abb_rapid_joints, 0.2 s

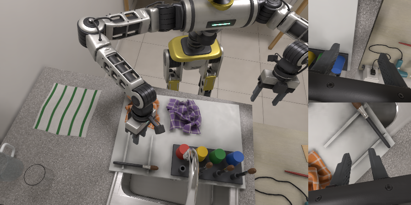R joints 123 67 -124 105 -95 75 -10, 475 -376 298, 29 -13 -95, 68 -68 30, 32. L joints 86 38 -66 117 84 -102 55, 416 111 353, 24 -9 -96, 35 94 0, 72. Torso joints 446. Base. Camera 702 -379 1011, -45 10 -89, 16 99 3
T_ROB_R: MoveAbsJ [123.1,67.4,-123.8,104.9,-94.9,74.6,-9.7], vmax, fine, tool0;
T_ROB_R: g_MoveTo 32.4;
T_ROB_L: MoveAbsJ [85.8,37.9,-65.7,116.6,83.8,-102.3,55.0], vmax, fine, tool0;
T_ROB_L: g_MoveTo 71.6;
Set_torso [445.7];
Set_base [0.0,0.0,0.0];

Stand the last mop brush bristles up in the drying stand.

T_ROB_R: MoveAbsJ [120.0,61.6,-124.1,96.4,-91.3,76.3,-19.3], vmax, fine, tool0;
Set_base [-0.1,0.0,0.0];
